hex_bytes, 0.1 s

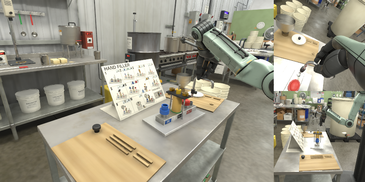R 347 211 797, -7 99 10, 82 0 57, 6, tips 19 44 149, 30 69 150, 7 69 150, -13 52 68. Base. Camera 437, 1 36 93, 100 -3 0

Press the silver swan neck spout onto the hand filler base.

7ED80082E800800800FFF800800800800800800800800800800800800800800800
